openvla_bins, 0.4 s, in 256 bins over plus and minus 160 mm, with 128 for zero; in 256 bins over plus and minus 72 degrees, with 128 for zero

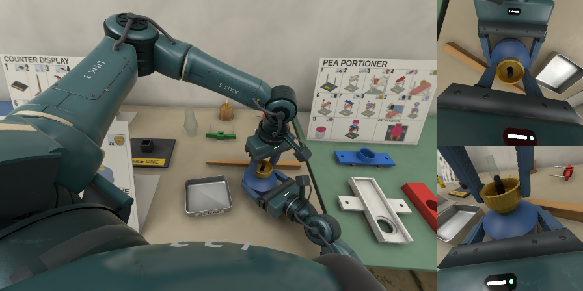R 123 102 568, -53 -42 74, 84 -39 38, 96. L 126 63 523, 0 70 72, -92 28 -28, 53. Base. Head 32 46. Camera 512, 0 -70 -72

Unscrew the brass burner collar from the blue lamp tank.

128 128 128 128 128 128 195 128 128 128 128 97 96 146 128 128 128 128 128
